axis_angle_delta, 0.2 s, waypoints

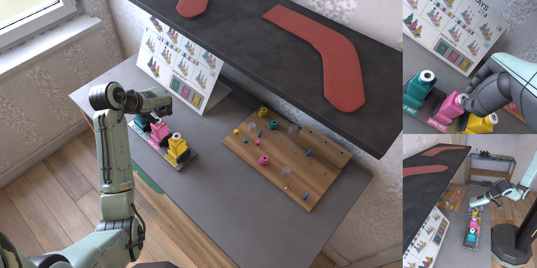R 420 464 147, 6 1 -100, 98 20 6, 6, tips 19 38 149, 21 72 151, 8 53 78, -13 50 70. Base. Camera 237 -91 888, 30 46 -83, 83 -56 -1

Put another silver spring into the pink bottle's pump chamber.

position: 0.5 -0.8 1.6; gripper: 1.6; thumb: 0.0 -0.8 0.0; index: -0.1 0.6 -0.1; middle: 0.0 0.0 0.4; ring: 0.0 -0.1 0.7
base: 0.0 0.0 0.0
